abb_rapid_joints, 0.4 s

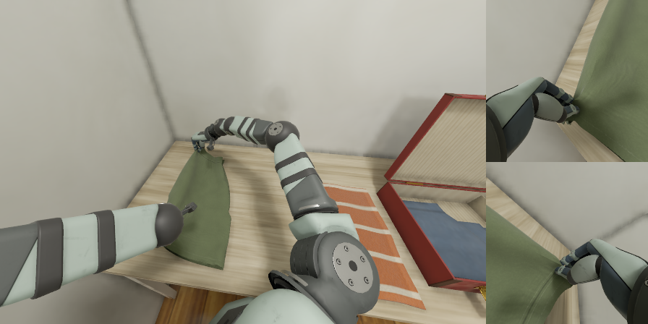R joints 108 39 44 56 9 -25 -69, 714 -312 87, 22 12 -97, 88 41 25, 0, tips 15 32 104, 18 46 107, 3 43 107, -11 38 102. L joints 136 -12 59 112 65 -2 43, 444 -16 91, 0 0 -100, -96 -27 0, 1, tips 15 -31 104, 18 -46 106, 5 -43 105, -11 -39 103. Torso joints 623. Base. Head -43 43. Camera 124 -53 581, 53 -50 -69, -68 -73 1
T_ROB_R: MoveAbsJ [107.8,39.3,43.7,56.1,8.8,-24.6,-68.6], vmax, fine, tool0;
T_ROB_R: g_MoveTo 0.0;
T_ROB_R: Set_thumb [15.4,32.0,103.9];
T_ROB_R: Set_index [18.2,45.7,106.5];
T_ROB_R: Set_middle [2.9,43.2,106.9];
T_ROB_R: Set_ring [-10.6,38.4,102.2];
T_ROB_L: MoveAbsJ [136.1,-12.1,59.4,111.6,64.6,-2.3,43.0], vmax, fine, tool0;
T_ROB_L: g_MoveTo 1.1;
T_ROB_L: Set_thumb [14.6,-30.5,104.4];
T_ROB_L: Set_index [18.2,-45.6,106.5];
T_ROB_L: Set_middle [4.5,-43.0,105.2];
T_ROB_L: Set_ring [-10.6,-39.1,103.0];
Set_torso [623.1];
Set_base [0.0,0.0,0.0];
Set_head [-43.0,43.1];

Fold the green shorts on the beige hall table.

T_ROB_R: MoveAbsJ [107.3,38.7,43.8,55.1,8.7,-25.0,-68.4], vmax, fine, tool0;
T_ROB_R: Set_thumb [18.3,68.4,81.4];
T_ROB_R: Set_index [14.6,17.6,91.5];
T_ROB_R: Set_middle [4.9,28.5,98.4];
T_ROB_R: Set_ring [-10.9,38.1,102.1];
T_ROB_L: MoveAbsJ [135.9,-11.8,59.0,111.4,64.4,-2.2,42.6], vmax, fine, tool0;
T_ROB_L: g_MoveTo 0.0;
T_ROB_L: Set_thumb [18.8,-68.2,81.4];
T_ROB_L: Set_index [14.9,-18.0,91.3];
T_ROB_L: Set_middle [4.2,-31.5,98.8];
T_ROB_L: Set_ring [-10.3,-37.7,102.3];
Set_base [-2.3,-1.0,0.0];
Set_head [-42.9,43.1];
